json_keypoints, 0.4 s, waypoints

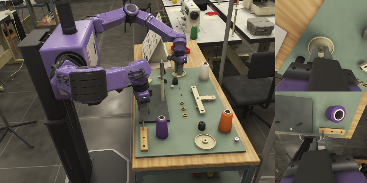R 338 -200 934, 0 1 -100, 23 -97 -1, 26. L 588 284 831, 0 0 -100, 48 -88 0, 22. Base. Camera 343 -995 1589, -2 82 -57, 100 -3 -8
{"right": {"points": [338.4, -201.6, 1054.4, 332.9, -178.0, 934.6, 343.5, -222.7, 934.2]}, "left": {"points": [588.5, 284.1, 951.0, 598.2, 265.5, 831.0, 577.9, 302.7, 831.0]}, "base": [0.0, 0.0, 0.000]}

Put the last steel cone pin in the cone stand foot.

{"right": {"points": [336.5, -208.9, 979.2, 330.6, -186.7, 859.2, 341.2, -231.5, 859.2]}, "left": {"points": [588.6, 284.7, 950.8, 593.2, 275.9, 830.8, 583.6, 293.5, 830.8]}, "base": [-0.1, 0.0, 0.000]}
